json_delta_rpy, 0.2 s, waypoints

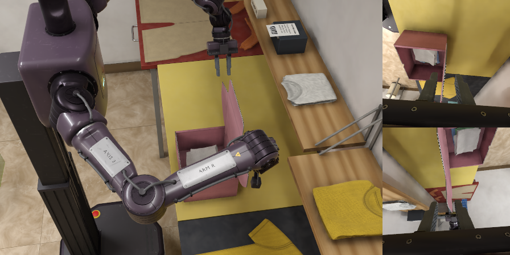R 549 -213 424, 8 77 -63, -100 8 -2, 30. L 563 220 318, 0 -50 -87, 100 0 0, 30. Base. Camera 272 -982 1397, 9 65 -75, 99 -14 -1

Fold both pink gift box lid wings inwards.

{"right": {"position": {"x": 1.8, "y": 11.2, "z": 7.6}, "rotation": {"roll": -2.5, "pitch": 0.0, "yaw": 2.5}}, "left": {"position": {"x": 0.0, "y": -0.1, "z": 0.2}}, "base": {"forward": 0.0, "left": -0.1, "turn_left": 0.0}}
